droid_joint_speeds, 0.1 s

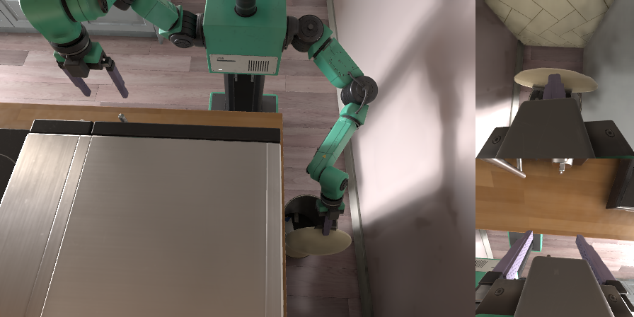R joints 163 30 -144 62 142 -115 14, 418 -320 1066, 0 0 -100, 0 -100 0, 80. L joints 64 51 -84 81 50 -52 53, 630 311 608, 51 8 -85, 15 -99 0, 0. Torso joints 522. Camera 830 17 1632, -41 -2 -91, -5 100 0

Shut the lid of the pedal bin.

[-0.01, 0.00, 0.00, 0.00, 0.00, 0.00, 0.00, 0.00, -0.10, 0.38, -0.07, 0.54, 0.19, -0.18, 0.06, 1.00, 0.001]
